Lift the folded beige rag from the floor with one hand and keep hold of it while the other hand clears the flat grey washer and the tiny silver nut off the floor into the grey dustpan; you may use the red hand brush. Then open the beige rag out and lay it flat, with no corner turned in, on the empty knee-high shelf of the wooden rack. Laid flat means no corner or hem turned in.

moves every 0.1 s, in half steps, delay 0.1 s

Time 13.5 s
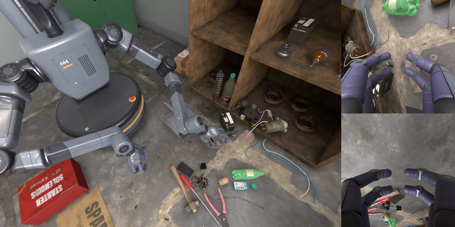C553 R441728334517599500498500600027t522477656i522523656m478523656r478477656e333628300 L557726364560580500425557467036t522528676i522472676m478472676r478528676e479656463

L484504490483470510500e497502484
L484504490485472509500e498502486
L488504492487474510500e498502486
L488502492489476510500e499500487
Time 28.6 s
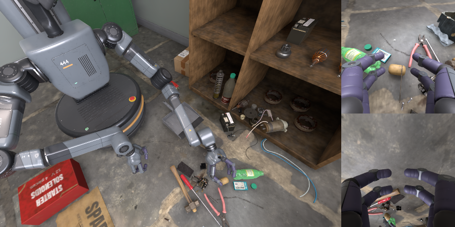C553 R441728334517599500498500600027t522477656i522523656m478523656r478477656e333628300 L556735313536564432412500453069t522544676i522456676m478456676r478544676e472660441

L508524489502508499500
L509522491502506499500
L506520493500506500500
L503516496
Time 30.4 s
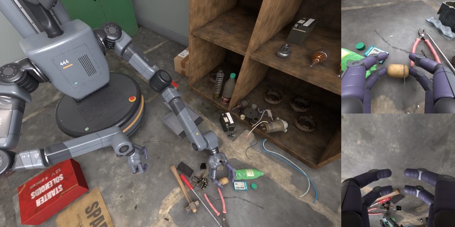C553 R441728334517599500498500600027t522477656i522523656m478523656r478477656e332628300 L558745310531564430409500460051t522536676i522465676m478462676r478538676e472654428

Lt500492498i500512497m500515497r500485497
hold
Lm500514497r500486497
Lt500505502i500491503m500503500r500496500
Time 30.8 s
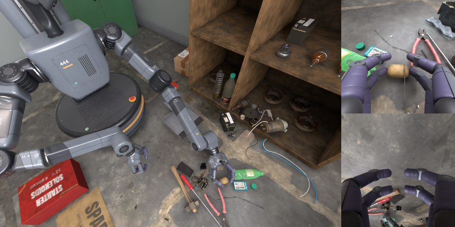C553 R441728334517599500498500600027t522477656i522523656m478523656r478477656e332628300 L558745310531564430409500460034t522529674i522475673m478463676r478537676e472654428

Lm500504500
Lm500505500r500495500
Lr500494500
Lm500507499r500493499
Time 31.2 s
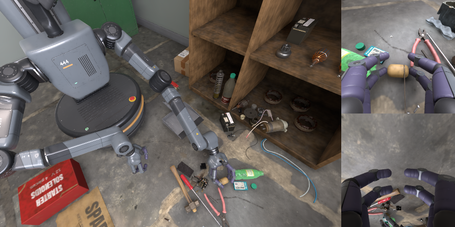C553 R441728334517599500498500600027t522477656i522523656m478523656r478477656e333628300 L558745310531564430409500460046t522533676i522468676m478463676r478537676e472654428

Lr500492499
L500496500t500498500i500503500m500505499r500495499
L500490500t500495499i500508498m500509498r500491498
L498480501t500492498i500513497m500514497r500486497e514500526
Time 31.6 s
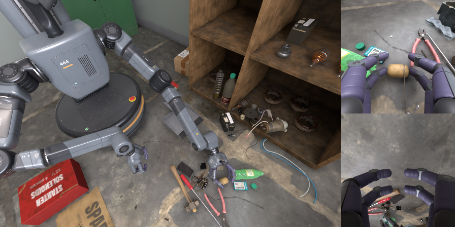C553 R441728334517599500498500600027t522477656i522523656m478523656r478477656e333628300 L558744310531564430409500460047t522533676i522467676m478463676r478537677e472654429

L495468504t500491498i500513497m500516496r500483496
L494458507t500494498i500508498m500516496
L494456507r500484496
L495466504500500500500t500507502i500489503m500507500r500493499
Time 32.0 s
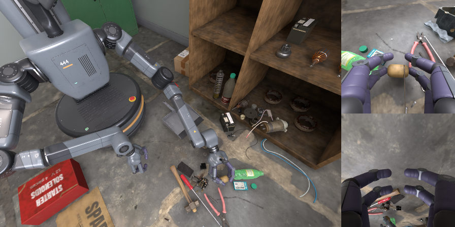C553 R441728334517599500498500600027t522477656i522523656m478523656r478477656e333628300 L557738311531564430409500459024t522524674i522480673m478464676r478536676e475655437

L496484502m500508500r500492499
Lm500509499r500491499
Lm500511499r500489499
Lm500512498r500488498
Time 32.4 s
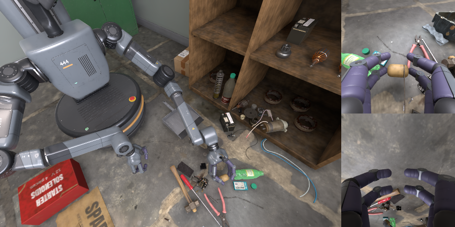C553 R441728334517599500498500600027t522477656i522523656m478523656r478477656e332628300 L557733312531564430409500459040t522530676i522471676m478463677r478537677e476655441

Lm500514498r500487498
L505498511500498500500m500515497r500486497
L513492532500496500500m500516497r500485497
L523486558500494500500m500517496r500484497
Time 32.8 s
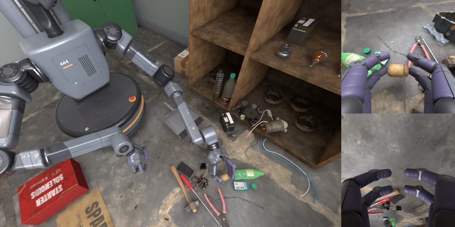C553 R441728334517599500498500600027t522477656i522523656m478523656r478477656e333628300 L557733314532564430409501458042t522531676i522470676m478463677r478537677e476656442

L531480576498490501500m500518496r500482496
L539482588498488501500m500519495r500481496e515498579
L544488590500488500500m500520495r500480495
L552496588500490500500m500521494r500479495
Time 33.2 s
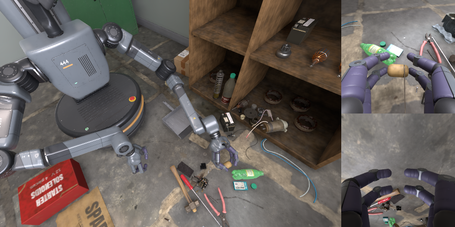C553 R441728334517599500498500600027t522477656i522523656m478523656r478477656e332628300 L565729331538564433413500451042t522531676i522470676m478464677r478537677e479657457

L557508584500490500500m500522494r500478494
L558524577500490500500r500477494
L552540564500490500500m500523494r500476494
L536550545500492500500m500524493r500475493
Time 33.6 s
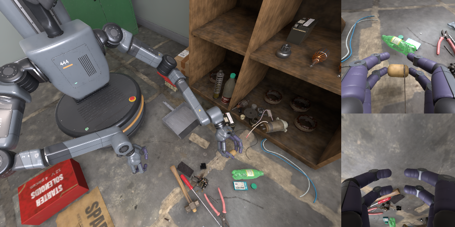C553 R441728334517599500498500600027t522477656i522523656m478523656r478477656e332628300 L577733349542564436417500445042t522531676i522470676m478464677r478537677e480655467

L516552519m500525493r500474493
L504544505m500526492r500473492e499502474
L500532500m500527492r500472492
L500518500r500471491
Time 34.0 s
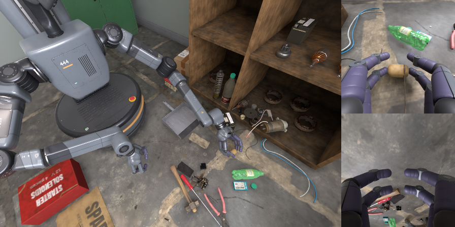C553 R441728334517599500498500600027t522477656i522523656m478523656r478477656e332628300 L581743354544564437418500443042t522531676i522470676m478464677r478536677e480656463

L499506498m500528491r500470491
Lm500529491r500469490
Lm500530490r500468490
Lm500531490r500467489
Lt500510500i500490500m500522492r500476491
Lt500512500i500488500m500518493r500480492
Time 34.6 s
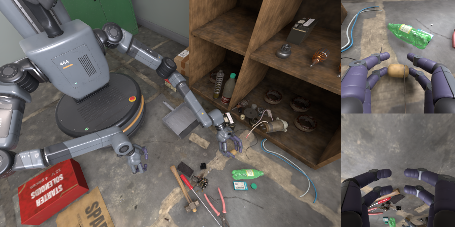C553 R441728334517599500498500600027t522477656i522523656m478523656r478477656e333628300 L581745354544564437418500443042t522531676i522470676m478464677r478536677e479656461

Lm500517493r500481492
Lm500517494r500483494
Lm500516495r500484495
Li500499500m500515496r500486496
Lm500514496r500487497
